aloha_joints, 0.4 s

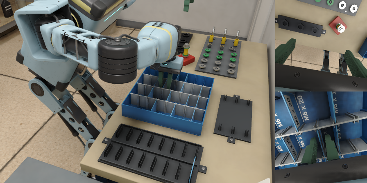R joints 129 32 -102 118 -87 80 -4, 423 -103 48, 0 0 -100, -100 1 0, 20. L joints 149 56 -92 116 -65 103 -118, 419 260 245, -1 0 -100, 0 -100 0, 110. Torso joints 361. Base. Camera 605 -908 631, -27 75 -60, 94 34 0
[2.609, 0.973, -1.608, 2.016, -1.136, 1.794, -2.053, 1.00, 2.244, 0.552, -1.782, 2.061, -1.526, 1.399, -0.068, 0.18, 0.361, 0.000, 0.000, 0.000]

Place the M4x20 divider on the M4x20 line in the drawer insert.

[2.609, 0.972, -1.608, 2.016, -1.136, 1.794, -2.053, 1.00, 2.276, 0.563, -1.750, 2.063, -1.480, 1.431, -0.079, 0.18, 0.361, 0.000, 0.000, 0.000]
